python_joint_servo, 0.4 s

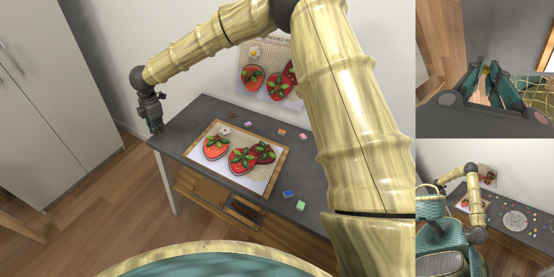R joints 118 6 50 92 122 58 -59, 736 120 63, 0 -1 -100, -82 -57 0, 15. Torso joints 563. Base. Head -8 46. Camera 130 -10 612, 69 -10 -72, -14 -99 0
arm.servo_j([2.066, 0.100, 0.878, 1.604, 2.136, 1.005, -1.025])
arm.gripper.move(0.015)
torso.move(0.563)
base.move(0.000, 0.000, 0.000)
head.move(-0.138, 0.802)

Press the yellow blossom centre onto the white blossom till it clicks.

arm.servo_j([2.107, 0.234, 0.835, 1.695, 2.109, 0.999, -1.083])
arm.gripper.move(0.000)
torso.move(0.564)
